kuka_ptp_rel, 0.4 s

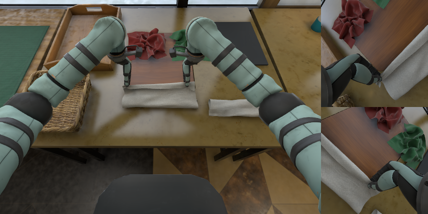R joints 61 25 -36 79 95 -131 93, 524 -98 49, -59 0 -81, 81 0 -59, 0, tips 10 31 105, 15 42 105, 3 41 105. L joints 60 29 -36 81 98 -130 91, 526 126 50, -59 0 -81, -81 0 59, 0, tips 12 -30 105, 15 -40 105, 4 -40 105. Torso joints 193. Base. Head 0 52. Camera 164 0 542, 46 0 -89, 0 -100 0

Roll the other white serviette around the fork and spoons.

R: PTP_REL {A1 -0.54, A2 -2.40, A3 1.25, A4 -4.80, A5 -3.49, A6 1.84, A7 -4.33}
R: GRIP(0.1)
L: PTP_REL {A1 -0.15, A2 -1.93, A3 0.16, A4 -4.62, A5 -3.06, A6 2.69, A7 -4.21}
